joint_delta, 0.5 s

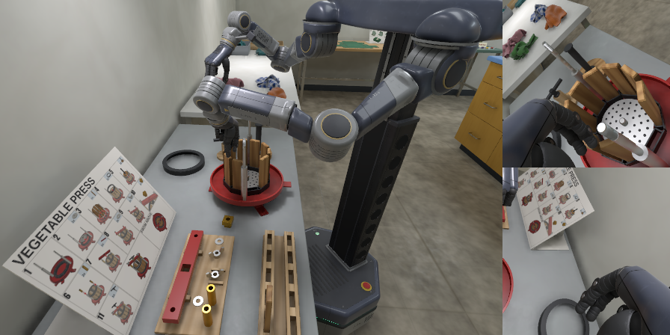R joints 94 69 -62 112 82 -86 -4, 397 -380 361, 0 0 -100, 97 26 0, 27, tips 15 26 125, 24 68 126, 6 68 125, -10 41 66, -21 39 60. L joints -3 69 -61 51 90 -91 -80, 478 -88 241, 3 3 -100, 63 78 4, 23, tips 14 -28 124, 24 -65 125, 6 -66 126, -10 -41 65, -22 -39 58. Torso joints 638. Base. Camera 755 598 666, -38 -74 -55, -89 45 1

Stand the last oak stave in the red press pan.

R500500500500500500499501t500500500m500500500r500500500l501500499 L656490486687433563698501t500500500i500500500m500500500r500501501l501500502 B500500500
